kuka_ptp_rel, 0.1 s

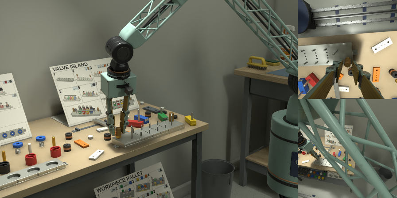R joints 62 40 91 -15 48 -94, 366 -778 67, -16 -12 -98, 67 -74 -2, 34. Torso joints 21. Base. Camera 1758 -304 621, -93 -23 -28, -23 97 -2

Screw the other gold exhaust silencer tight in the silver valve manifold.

PTP_REL {A1 0.76, A2 -0.41, A3 0.57, A4 2.62, A5 -1.02, A6 -9.04}
SET_base({forward 0.2, left -0.1, turn_left 0.04})
